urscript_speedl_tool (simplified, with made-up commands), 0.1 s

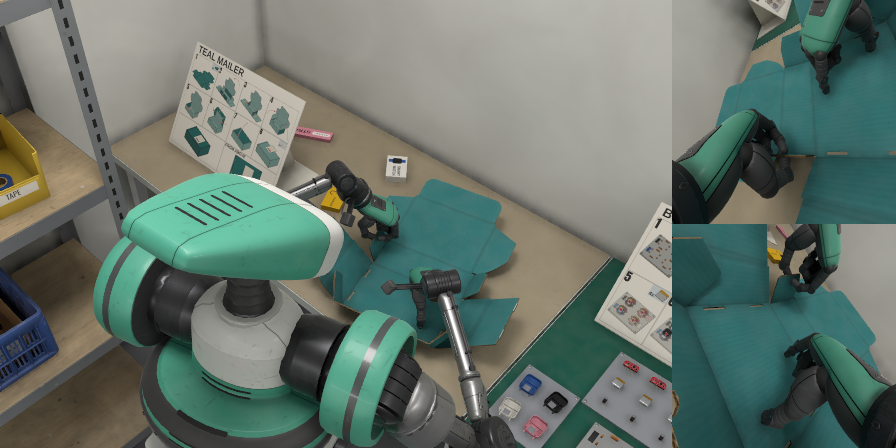R 189 1254 1029, -1 100 2, -7 -2 100, 62, tips 15 -8 123, 16 95 126, 6 43 74, -10 40 66, -21 39 60. L 108 1209 1188, -6 99 11, -100 -6 3, 0, tips 15 -33 108, 20 -48 106, 6 -45 63, -10 -42 56, -22 -41 51. Base. Camera 1269, 0 70 72, 100 0 0

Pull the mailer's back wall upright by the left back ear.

right: speedl(in_tool([0.000, 0.000, 0.000, 0.00, 0.00, 0.00]), a=5)
right: rq_move(93)
right: set_thumb([0.000, 0.000, 0.000])
right: set_index([-0.005, 0.017, -0.001])
right: set_middle([0.000, 0.000, 0.000])
right: set_ring([0.000, 0.000, 0.000])
right: set_little([0.000, 0.000, 0.000])
left: speedl(in_tool([0.071, 0.036, -0.010, -0.05, -0.23, 0.00]), a=5)
left: rq_move(255)
left: set_thumb([0.000, 0.000, 0.000])
left: set_index([0.000, 0.000, 0.000])
left: set_middle([0.000, 0.000, 0.000])
left: set_ring([0.000, 0.000, 0.000])
left: set_little([0.000, 0.000, 0.000])
set_base([0.000, 0.000, 0.00])
